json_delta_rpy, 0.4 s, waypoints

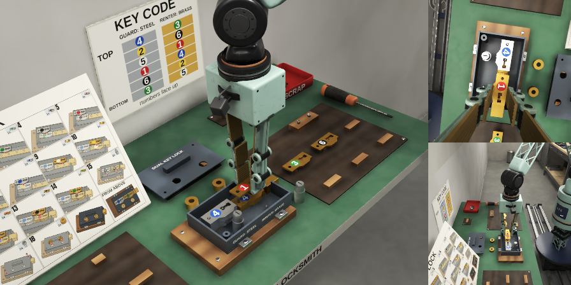R 813 118 87, 0 0 -100, 86 -52 0, 30. Base. Camera 619 887 750, 26 -77 -59, -96 -26 -8

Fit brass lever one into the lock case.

{"arm": {"position": {"x": 0.2, "y": 0.1, "z": -11.6}, "rotation": {"roll": -0.1, "pitch": 0.1, "yaw": 0.0}, "grip": 0.09}, "base": {"forward": 0.0, "left": -0.1, "turn_left": 0.0}}
